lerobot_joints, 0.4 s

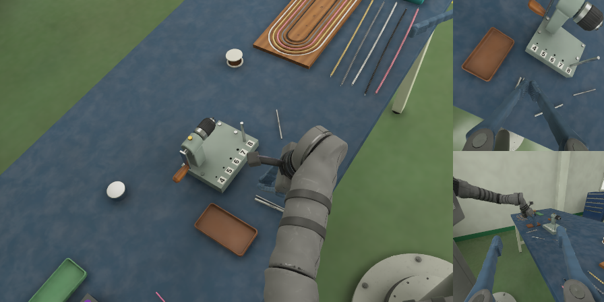R joints -15 28 33 128 -92 97 -90, 355 -243 231, 33 94 -7, 94 -32 9, 124. L joints 66 43 -80 118 76 -104 -52, 552 173 67, 48 4 -88, 35 -93 14, 0. Camera 280 534 918, 40 -38 -83, -81 -57 -12
{"right_j1.pos": -14.8, "right_j2.pos": 28.2, "right_j3.pos": 32.8, "right_j4.pos": 128.3, "right_j5.pos": -91.7, "right_j6.pos": 97.0, "right_j7.pos": -89.8, "right_grip.pos": 100, "left_j1.pos": 66.2, "left_j2.pos": 43.4, "left_j3.pos": -80.3, "left_j4.pos": 117.9, "left_j5.pos": 75.9, "left_j6.pos": -103.6, "left_j7.pos": -51.9, "left_grip.pos": 0}

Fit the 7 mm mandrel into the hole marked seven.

{"right_j1.pos": -14.8, "right_j2.pos": 28.2, "right_j3.pos": 32.8, "right_j4.pos": 128.3, "right_j5.pos": -91.7, "right_j6.pos": 97.0, "right_j7.pos": -89.8, "right_grip.pos": 100, "left_j1.pos": 65.5, "left_j2.pos": 45.9, "left_j3.pos": -82.1, "left_j4.pos": 117.5, "left_j5.pos": 76.6, "left_j6.pos": -100.4, "left_j7.pos": -70.5, "left_grip.pos": 0}
